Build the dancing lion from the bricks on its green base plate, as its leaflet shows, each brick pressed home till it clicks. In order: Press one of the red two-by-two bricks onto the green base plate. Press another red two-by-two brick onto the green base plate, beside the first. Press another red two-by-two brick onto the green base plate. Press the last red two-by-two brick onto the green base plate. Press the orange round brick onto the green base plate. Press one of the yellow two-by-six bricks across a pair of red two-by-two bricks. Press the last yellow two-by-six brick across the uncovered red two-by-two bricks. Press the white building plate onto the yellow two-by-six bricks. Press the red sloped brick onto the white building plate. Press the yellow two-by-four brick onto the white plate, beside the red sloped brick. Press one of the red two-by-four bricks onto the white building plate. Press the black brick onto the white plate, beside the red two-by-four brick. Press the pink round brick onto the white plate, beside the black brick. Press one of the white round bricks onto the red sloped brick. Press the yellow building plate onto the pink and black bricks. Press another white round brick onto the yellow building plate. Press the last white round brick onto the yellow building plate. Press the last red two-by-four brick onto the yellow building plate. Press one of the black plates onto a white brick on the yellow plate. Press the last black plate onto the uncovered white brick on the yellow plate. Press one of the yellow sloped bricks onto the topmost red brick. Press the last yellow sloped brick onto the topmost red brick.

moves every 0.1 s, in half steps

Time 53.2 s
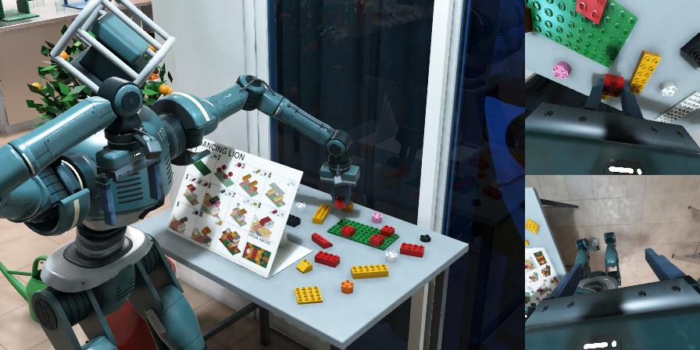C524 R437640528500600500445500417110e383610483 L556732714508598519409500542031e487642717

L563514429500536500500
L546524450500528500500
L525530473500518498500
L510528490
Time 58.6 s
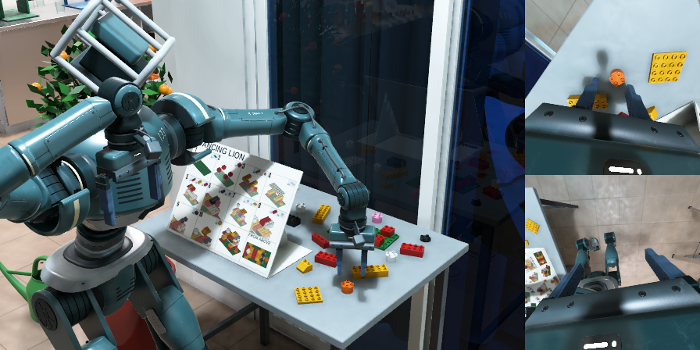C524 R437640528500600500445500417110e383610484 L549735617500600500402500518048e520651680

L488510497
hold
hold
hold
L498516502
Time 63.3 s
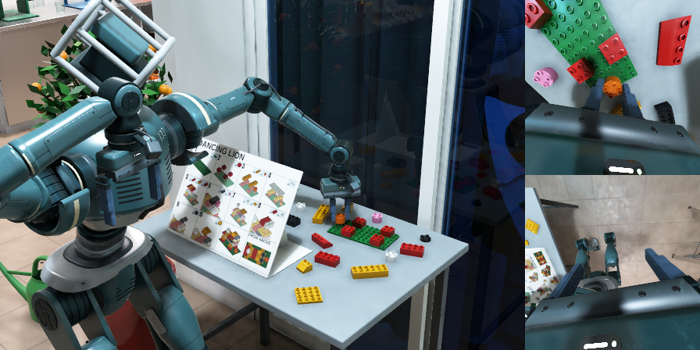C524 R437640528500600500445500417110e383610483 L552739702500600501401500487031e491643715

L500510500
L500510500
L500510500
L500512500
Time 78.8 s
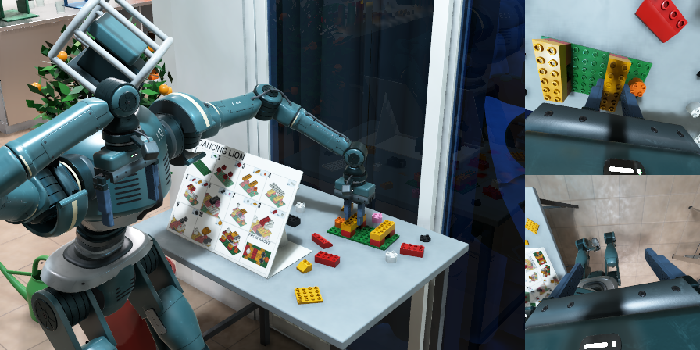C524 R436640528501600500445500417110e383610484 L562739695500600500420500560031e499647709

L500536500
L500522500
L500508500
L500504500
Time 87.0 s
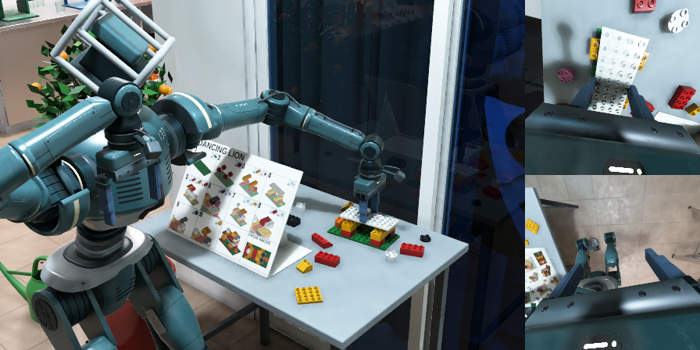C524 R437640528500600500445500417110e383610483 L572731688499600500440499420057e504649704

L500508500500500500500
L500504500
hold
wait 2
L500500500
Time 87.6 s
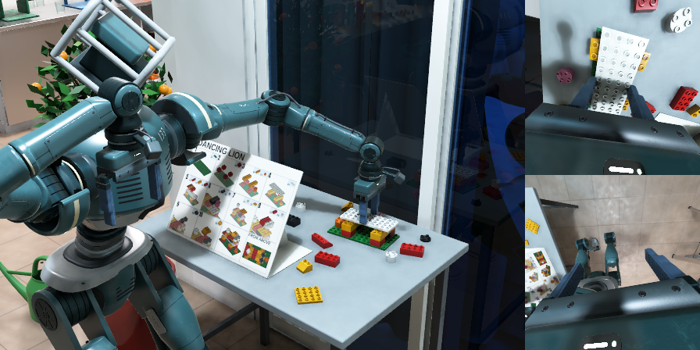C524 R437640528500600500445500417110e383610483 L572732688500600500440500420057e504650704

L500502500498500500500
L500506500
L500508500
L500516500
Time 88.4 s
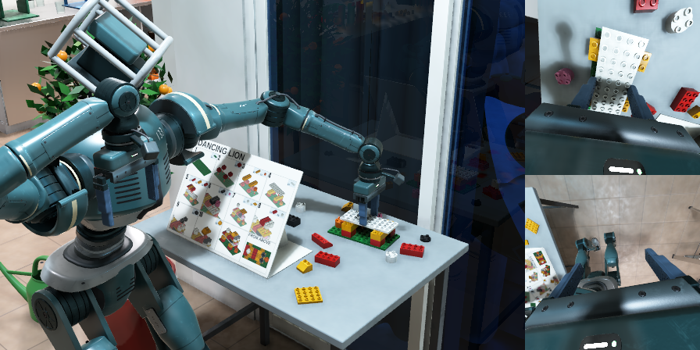C524 R436640528501600500445500417110e383610483 L572733688501600499440499420057e504650703

hold
hold
L500546500
L500550500
hold
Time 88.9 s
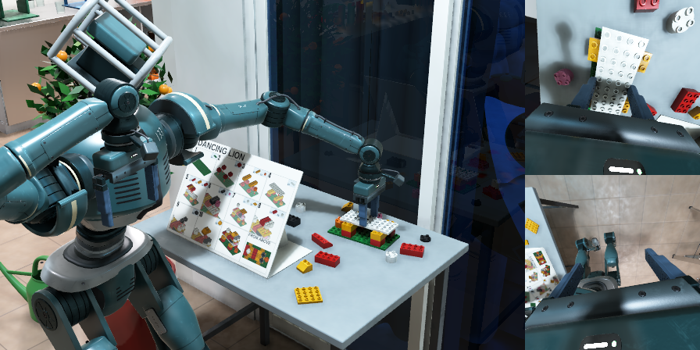C524 R436640528501600500445501417110e383610483 L572734688501600499440499420057e505651703

L500546500
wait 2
L500534500
L500524500
L500512500
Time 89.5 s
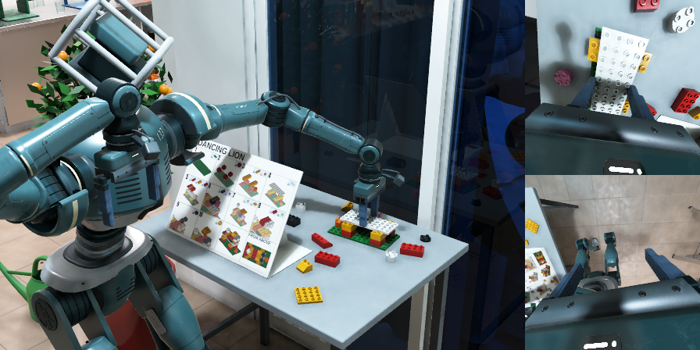C524 R437640528500600500445500417110e383611483 L572734688500600499440499420057e504651703

L500502500
L500500500
hold
L498500500
hold
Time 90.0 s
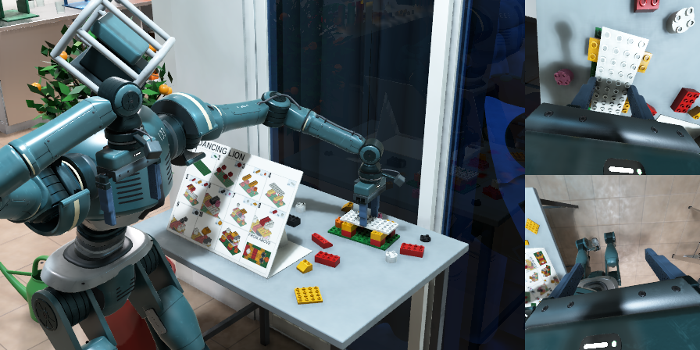C524 R437640528500600500445500417110e383610483 L572734688500600499440499420057e504650704

hold
L500500500500500500523
hold
hold
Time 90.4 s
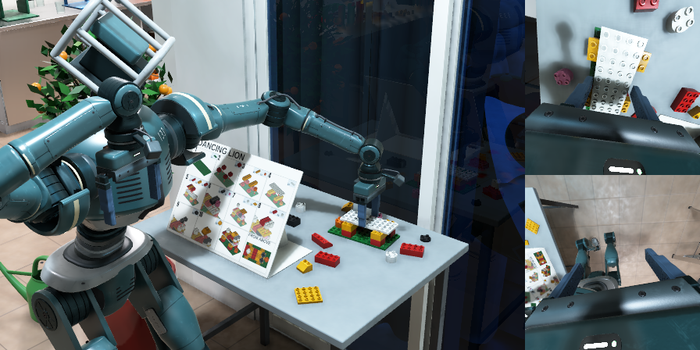C524 R437640528500600500445500417110e383610483 L572734688500600499440499420073e504650704

hold
L500500500
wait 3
L500498500
hold
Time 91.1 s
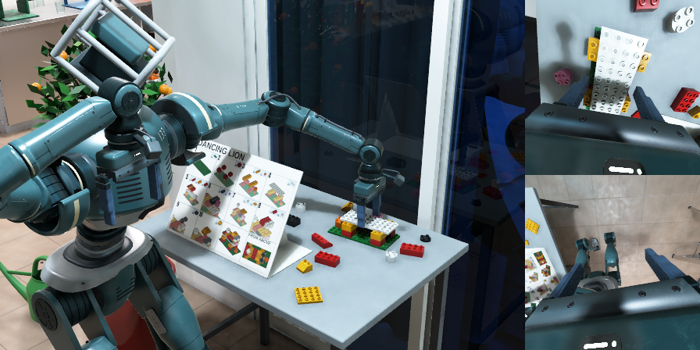C524 R437640528500600500445500417110e383610483 L572734688500600499440499420080e504650704

L500494500500498500500
L496476500500488500500
L490458498500474500500
L468456491500456500500
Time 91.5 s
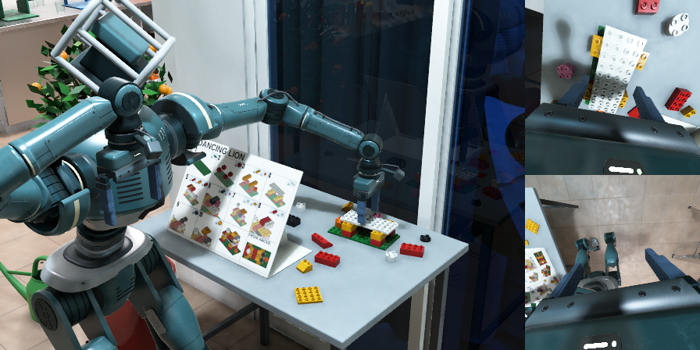C524 R437640528500600500445500417110e383610483 L571729688500600499448499415080e502648706

L443468485500442500500
L427492481500434502500
L421514482500432502500
L421530482500434502500
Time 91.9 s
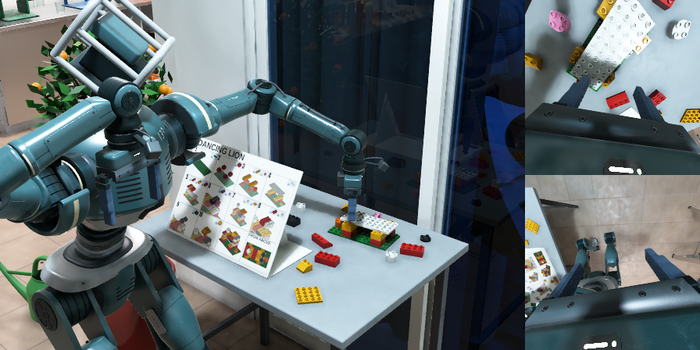C524 R437640528500600500445500417110e383610483 L557726684500600500490500401080e494643713

L423534479500434500500
L427534479500436500500e473490519
L431532481500440500500e477496517
L443526487498450500500
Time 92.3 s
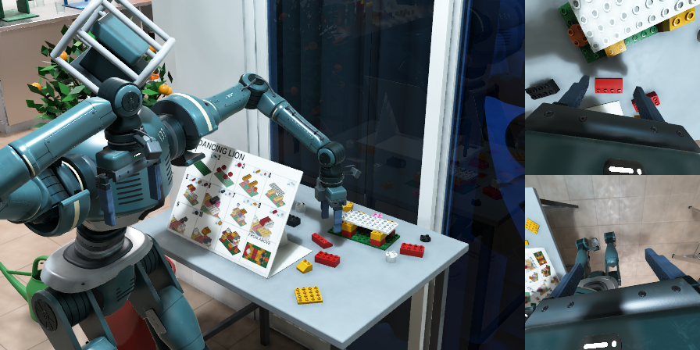C524 R437640528500600500445500417110e383611483 L542733680500600501535500406080e488641717

L459518490498464500500
L478512495500480502500
hold
hold
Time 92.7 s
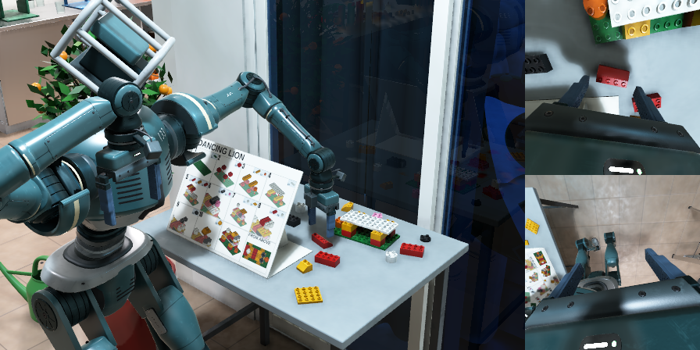C524 R437640528500600500445500417110e383611483 L536735679500600500550500414080e486640718

hold
L500524502
L500548502
L500550502
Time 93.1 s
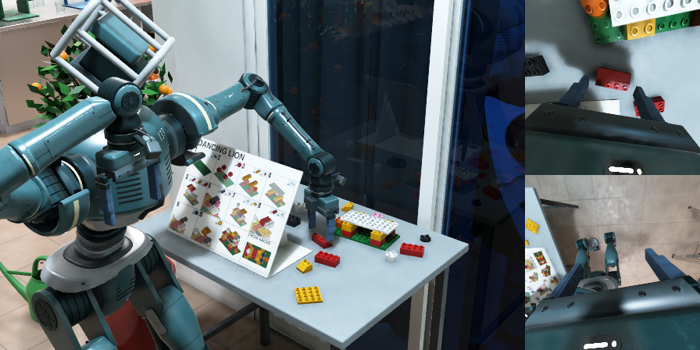C524 R437640528500600500445500417110e383611483 L536740679500600500550500414080e488641716

L502534500
L500516500
hold
hold
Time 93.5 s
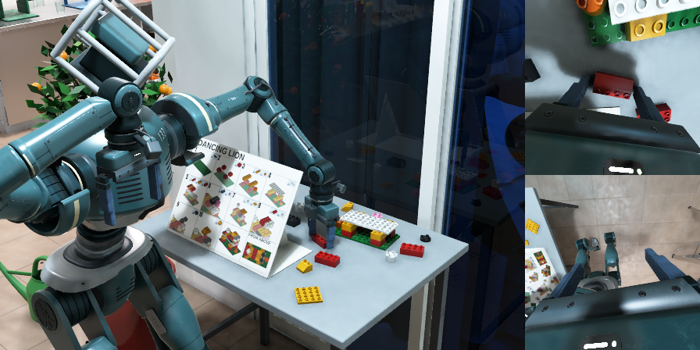C524 R437640528500600500445500417110e383611483 L536745679500600500550500413080e490642715

hold
L500500500500500500460
L500500500500500500460
L500500500500500500460
L500500500500500500460
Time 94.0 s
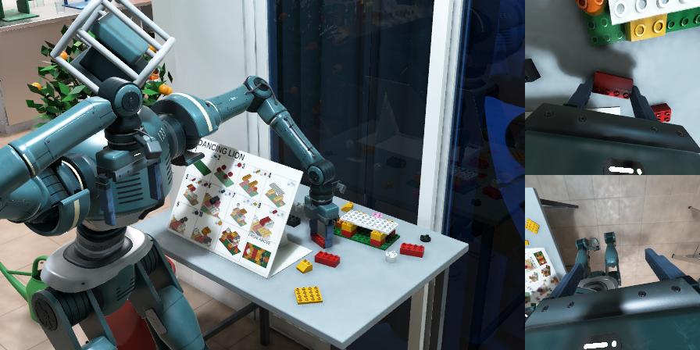C524 R437640528500600500445500417110e383611483 L536745679500600500550500413063e490642715

L500500500500500500490
L500500500500500500490
L502486500500502500490
L502464500
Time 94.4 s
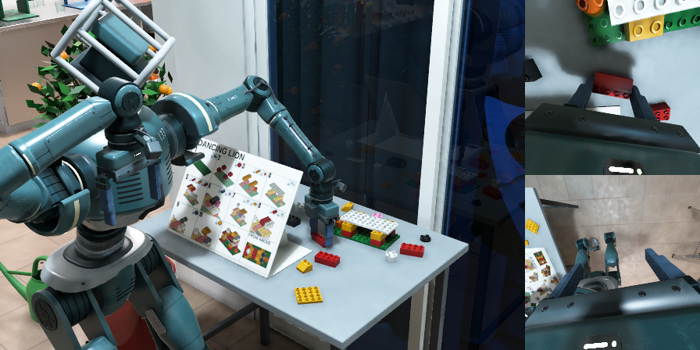C524 R437640528500600500445500417110e383611483 L536743679500600500550500413063e490642715

L518446499500516500500
L546442500500540500500
L574448501500556500500
L590458498500562500500
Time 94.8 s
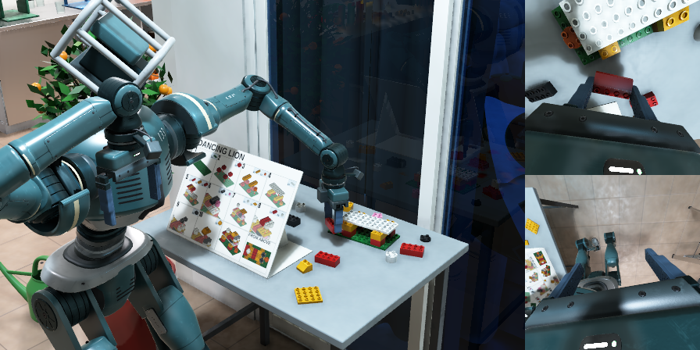C524 R437640528500600500445500417110e383611483 L547732679500600500522500402063e490642716

L596466498500564500500
L598472500500566500500
L598474500500566500500
L598476500502564498500
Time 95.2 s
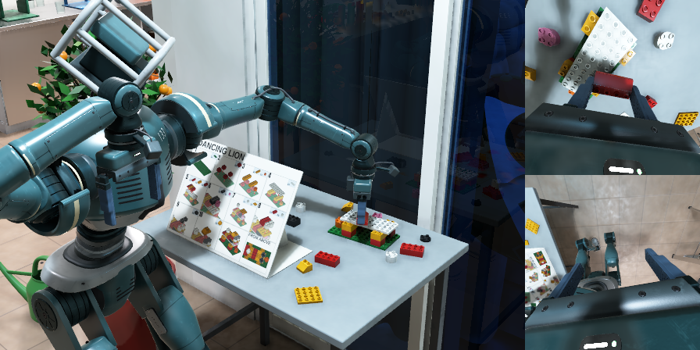C524 R437640528500600500445500417110e383611483 L568726679499600499476499403063e500647707

L594482498502560498500e557518439
L586494498502556498500
L566506499502544498500
L536524500502528498500
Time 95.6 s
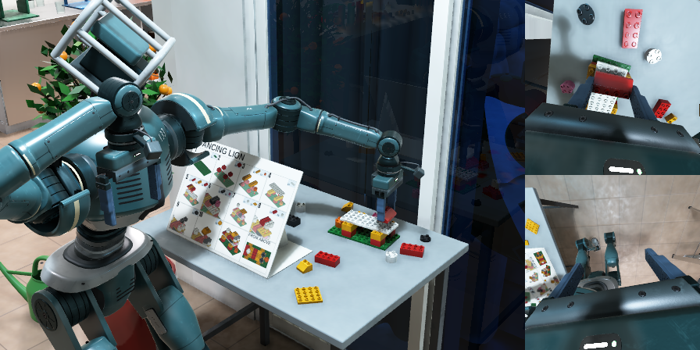C524 R438640528500600500445500417110e383611483 L583725678500600500443500418063e512651694

L514526501500514498500
hold
L500504502
hold
hold
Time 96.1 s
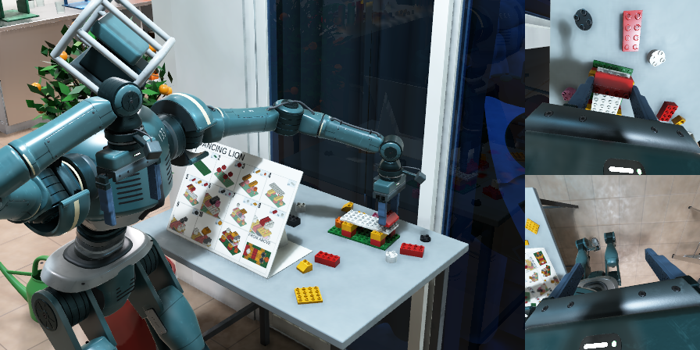C524 R437640528500600500445500417110e383611483 L584728679500600499440500420063e513653692

L500504502502500502500
L500508502
L500512500
L500512500
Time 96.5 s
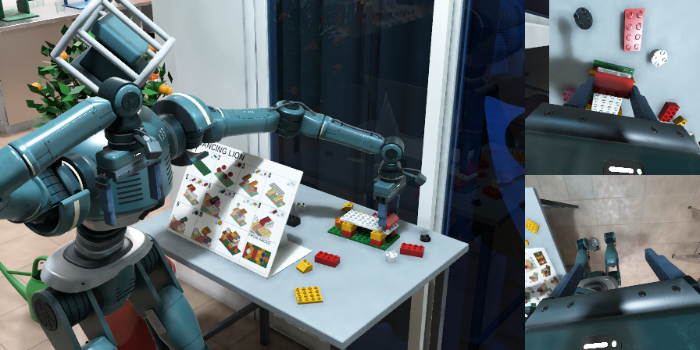C524 R437640528500600500445500417110e383611483 L584730679499600500440500420063e514653691

L500512500
L500512500
L500518500
L500528500
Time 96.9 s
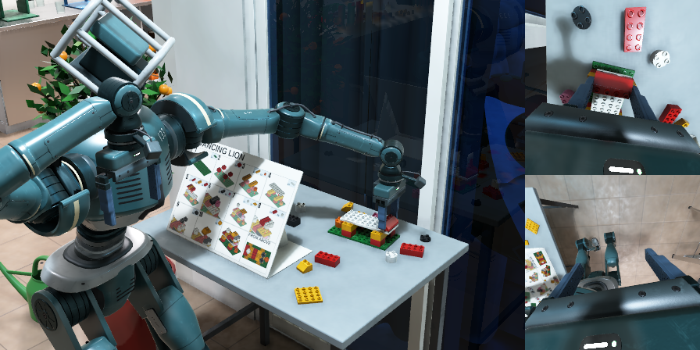C524 R437640528500600500445500417110e383611483 L584732679500600500440500420063e514654690

L500536500
L500544500
L500542500
L498538500
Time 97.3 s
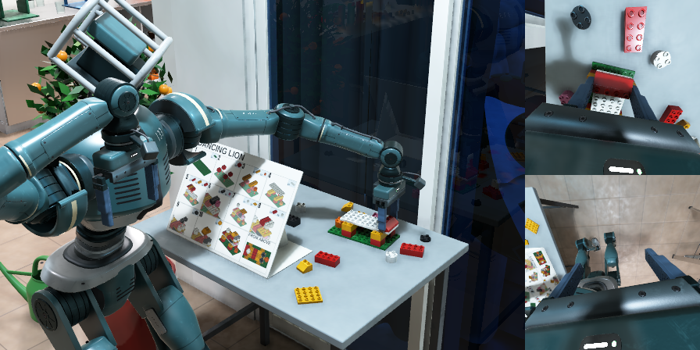C524 R436640528501600500445500417110e383611483 L584733679500600500440500420063e514655689

L498522500
L498508500
L498504500
hold
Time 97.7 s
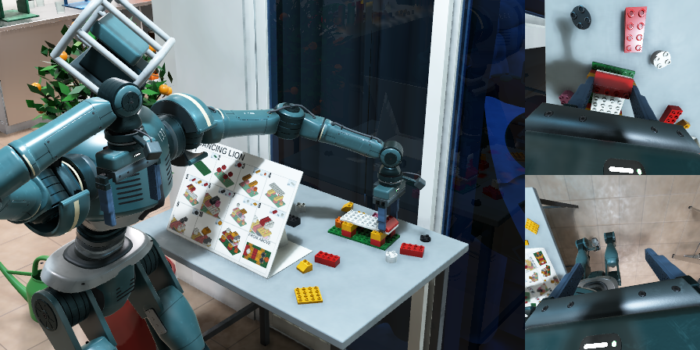C524 R437640528500600500445500417110e383611483 L584733679500600500440500420063e514655691

hold
hold
L500502500502500502517
L500500500
L500498500500500502500
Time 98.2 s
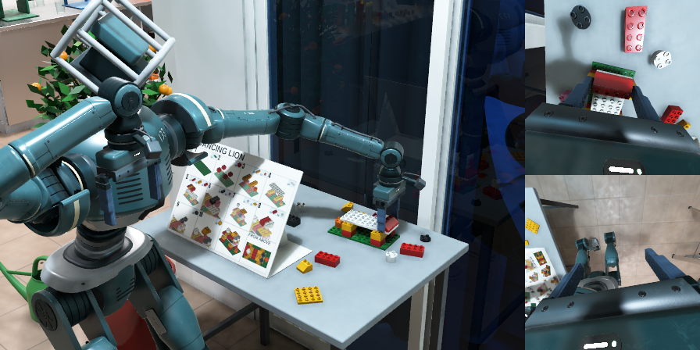C524 R437640528500600500445500417110e383611483 L584733679500600501440500420075e514655690

hold
L500496500
L500492500
L498478502
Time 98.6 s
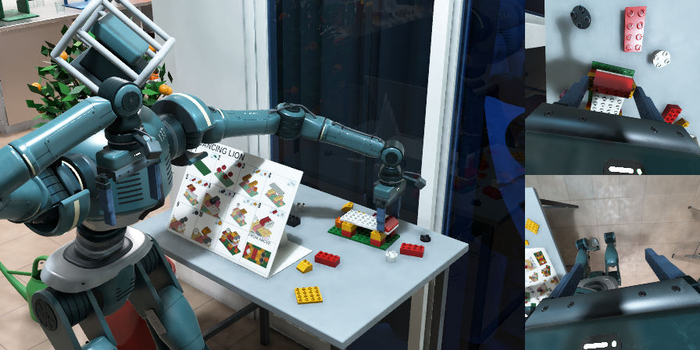C524 R437640528500600500445500417110e383611483 L584732679499600500440500420080e514655690

L492462504500496500500
L463462520500488500500
L430474537500480500500
L406492550500476500500
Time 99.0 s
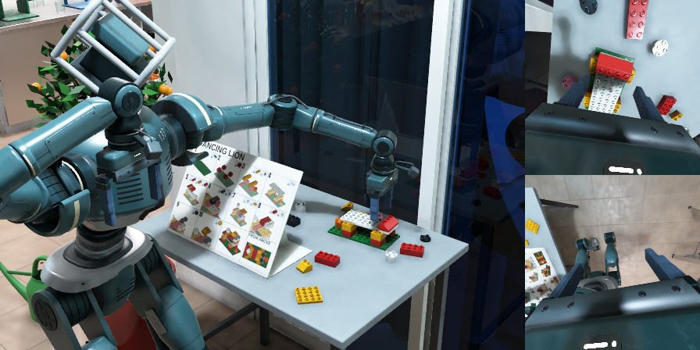C524 R438640528500600500445500417110e383611483 L577725683499600501447500415080e507650700

L400504551500474500500
L400512553500474502500
L400514553498474502500
L398514553498474500500
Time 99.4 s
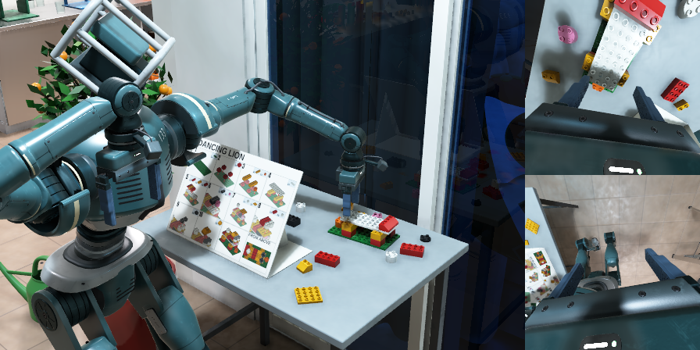C524 R437640528500600500445500417110e383611483 L557726693500600501463500407080e491642715

L398514553500474500500e418462544
L400514551500474502500
L402514549498474502500
L400514553498474500500
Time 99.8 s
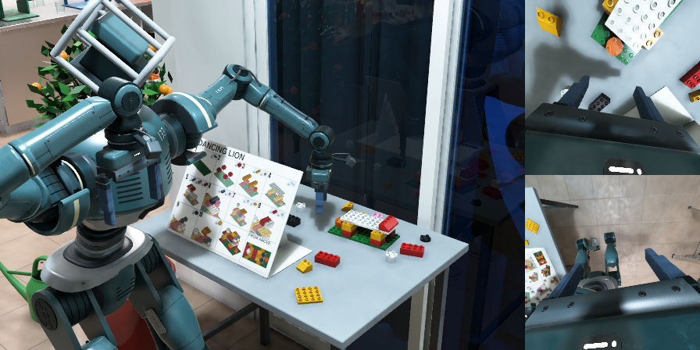C524 R437640528500600500445500417110e383610483 L536729704499600500481500402080e475634722

L400514553500474500500
L400514553500474500500e428468511
L402512551500474500500e428472507
L402512551500474500500e430472503
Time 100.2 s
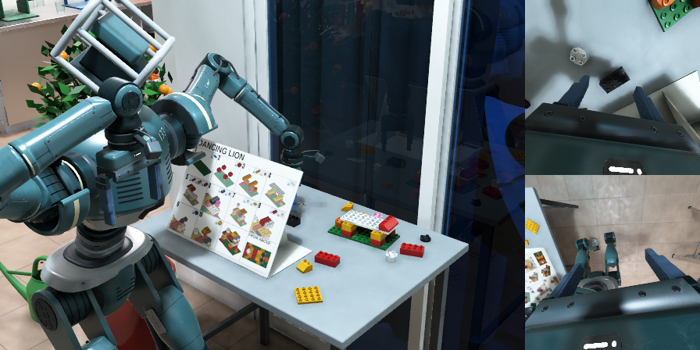C524 R437640528500600500445500417110e383610483 L515731715500600500501500400080e459627725

L400514551500474502500e436472499
L400514553500474502500e436478497
L404512550500474500500
L414510544500476500500
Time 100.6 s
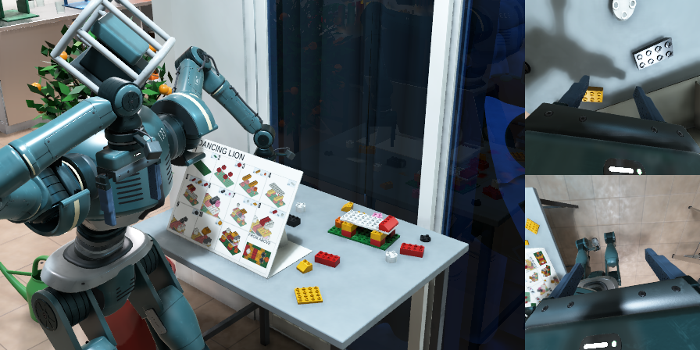C524 R437640528500600500445500417110e383611483 L494734726500600500520500402080e446622724

L426510537500480500500
L443508529500486500500e476492495
L459506522500490500500e494484494
L479502513e504486496
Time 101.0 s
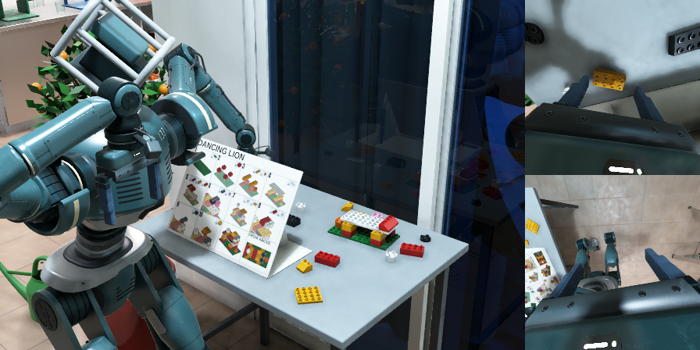C524 R437640528500600500445500417110e383610483 L482735732501600500531500405080e439619723

hold
L500500500
hold
L500504500
L502522500
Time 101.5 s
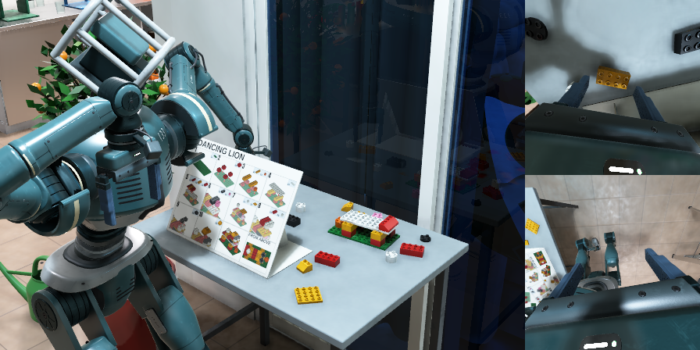C524 R437640528500600500445500417110e383611483 L481735733500600500531500405080e440618723

L504542502
L504544502
L502532502
L500516500
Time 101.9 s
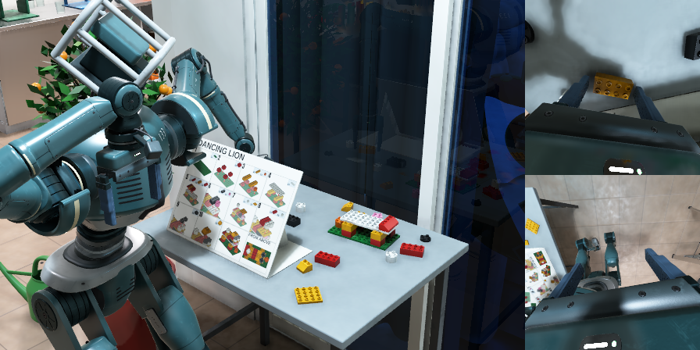C524 R437640529500600500445500417110e383611483 L481743733500600500531500405080e444624725

L500504500500500502500
hold
L500500500
L500500500500500500460
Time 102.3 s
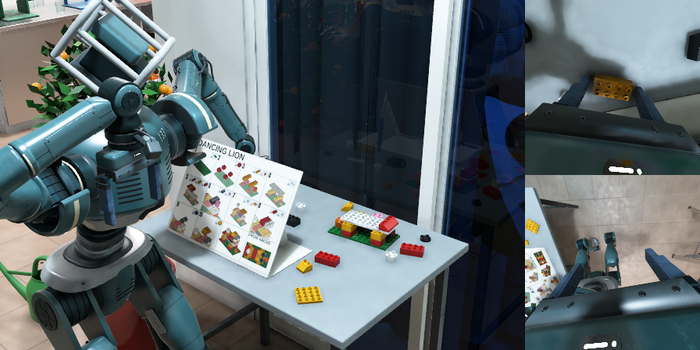C524 R437640528500600500445500417110e383611483 L481744733499600500531500405080e445624725

L500500500500500500460
L500500500500500500460
L500500500500500500460
L500500500500500500490
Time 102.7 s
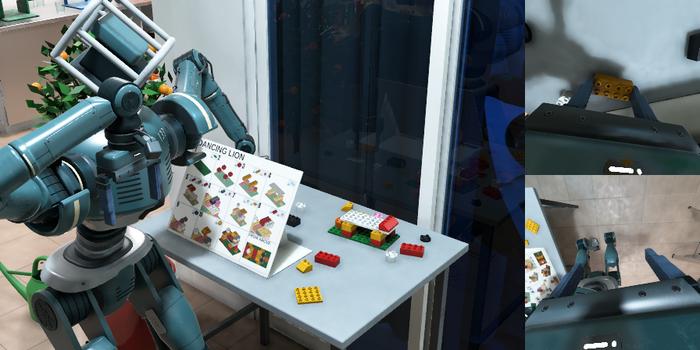C524 R437640528500600500445500417110e383611483 L481744733499600500531500405063e445624725

L500500500500500500490
L500496500500500500490
L498480500
L498464500
L500460500
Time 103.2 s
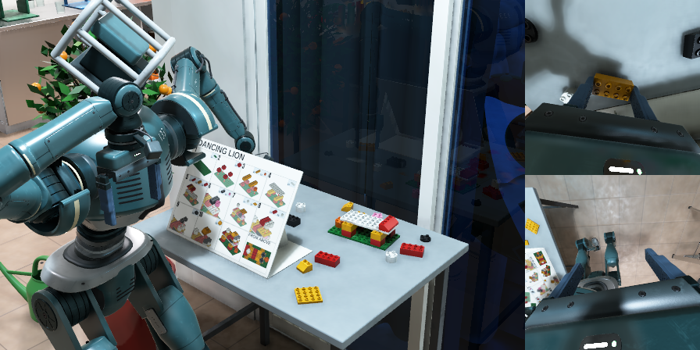C524 R437640528500600500445500417110e383611483 L481740733499600500531500405063e443621724

L500466500
L500480500
hold
hold
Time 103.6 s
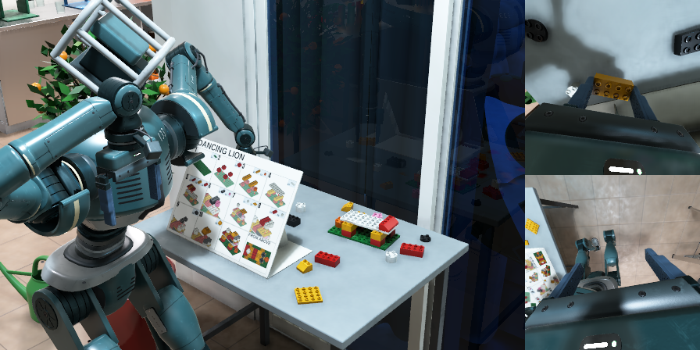C524 R437640528500600500445500417110e383611483 L481735733499600500531500405063e441618723

hold
B504499500
B516497501
B532494501
B544491501
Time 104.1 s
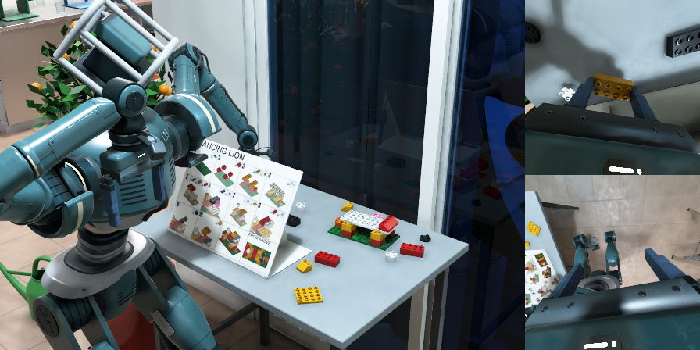C524 R441640525500600500445500416110e388611479 L485736729500600500532500405063e445619719

B548491501
B542492501
B528495501
hold
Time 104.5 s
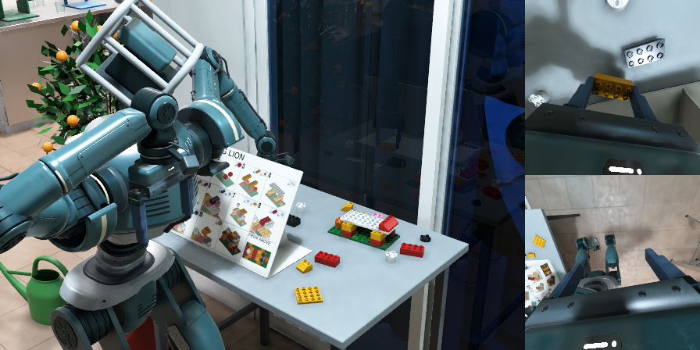C524 R455640511500600500445500416110e401611467 L498735717499600500532501405063e458619707

hold
hold
hold
hold
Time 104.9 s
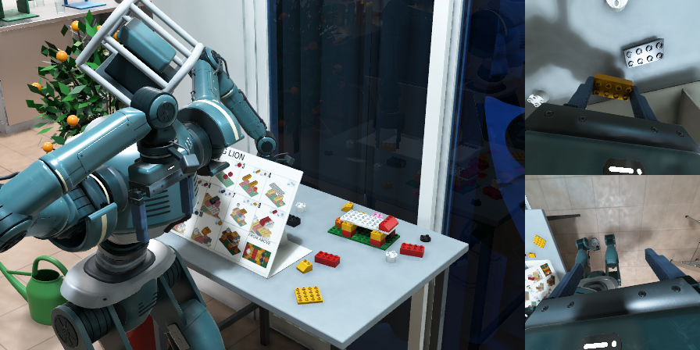C524 R455640512500600500445500416110e401611467 L497735717499600500532500405063e457619707

hold
hold
L520496491500506500500
L543490482500514500500
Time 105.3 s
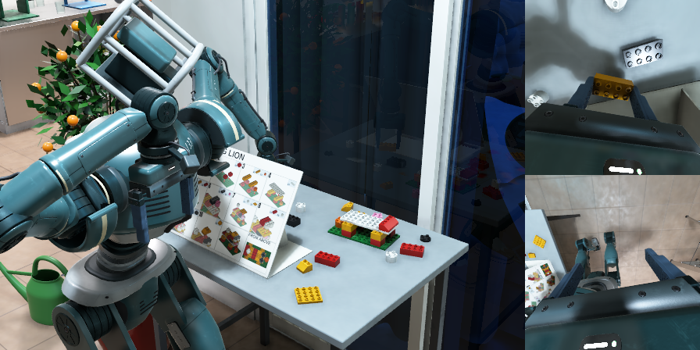C524 R455640512500600500445500416110e401611467 L499735716500600500531500405063e458618707

L567486471500522500500
L583482467500528500500
L591480462500532500500
L593480462500532500500
